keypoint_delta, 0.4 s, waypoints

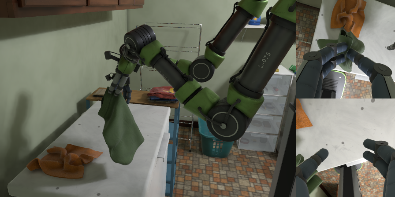R -119 443 1085, 0 100 0, 45 0 89, 60, tips 0 -39 145, 12 38 146, -12 38 147. L -118 300 855, -44 90 9, 4 -8 100, 0, tips 0 9 146, 12 -5 147, -12 -6 147. Base. Camera 1496, 1 36 93, 100 -2 0

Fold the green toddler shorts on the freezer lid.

R500500500t500500500i500500500m500500499 L512476504488494504488494504t500477488i500518490m500517491 B500500500
